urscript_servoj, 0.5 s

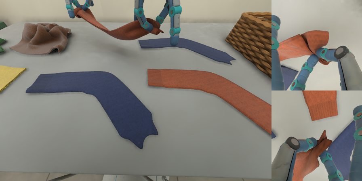R joints 86 21 -72 90 86 -91 -41, 412 12 137, 0 0 -100, -59 80 0, 1, tips 0 -9 122, 76 0 122, 0 5 119, -77 0 122. L joints 72 47 -57 77 80 -96 -45, 551 256 138, 0 1 -100, -5 100 1, 0, tips 0 8 120, 76 0 122, 0 -5 119, -76 0 122. Torso joints 418. Base. Head 9 52. Camera 152 11 223, 61 9 -78, 15 -99 0
servoj([1.5053, 0.3623, -1.2491, 1.5761, 1.4928, -1.5904, -0.7115]) # right
rq_move(254) # right
set_thumb([0.000, -0.009, 0.122]) # right
set_index([0.076, 0.000, 0.122]) # right
set_middle([0.000, 0.005, 0.119]) # right
set_ring([-0.077, 0.000, 0.122]) # right
servoj([1.2499, 0.8154, -0.9912, 1.3512, 1.3953, -1.6816, -0.7822]) # left
rq_move(255) # left
set_thumb([0.000, 0.008, 0.120]) # left
set_index([0.076, 0.000, 0.122]) # left
set_middle([0.000, -0.005, 0.119]) # left
set_ring([-0.076, 0.000, 0.122]) # left
set_torso([0.418])
set_base([0.000, 0.000, 0.0000])
set_head([0.1496, 0.9012])

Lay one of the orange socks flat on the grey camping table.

servoj([1.5048, 0.3632, -1.2492, 1.5772, 1.4923, -1.5899, -0.7117]) # right
rq_move(255) # right
set_thumb([0.000, 0.012, 0.106]) # right
set_middle([0.000, -0.019, 0.099]) # right
set_ring([-0.076, 0.000, 0.122]) # right
servoj([1.2478, 0.8162, -0.9919, 1.3583, 1.3888, -1.6762, -0.7764]) # left
set_thumb([0.000, -0.010, 0.107]) # left
set_index([0.075, 0.000, 0.122]) # left
set_middle([0.000, 0.019, 0.099]) # left
set_ring([-0.075, 0.000, 0.122]) # left
set_base([0.000, 0.004, -0.0642])
set_head([0.1514, 0.9005])
